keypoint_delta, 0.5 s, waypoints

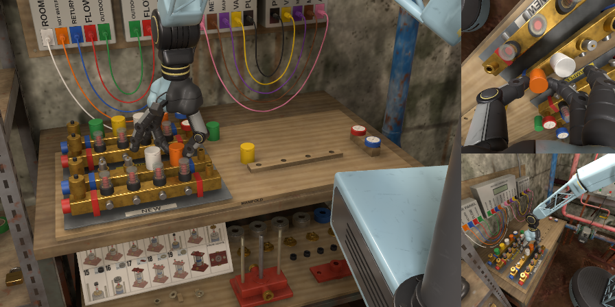R -133 529 1001, -6 100 3, -92 -6 39, 27, tips 0 -26 174, 30 95 176, 0 25 177, -30 100 175. Camera 630, -1 48 88, 100 2 0

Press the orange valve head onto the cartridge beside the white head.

R499496501487499504515501493t500532486i500500500m500450472r500500500
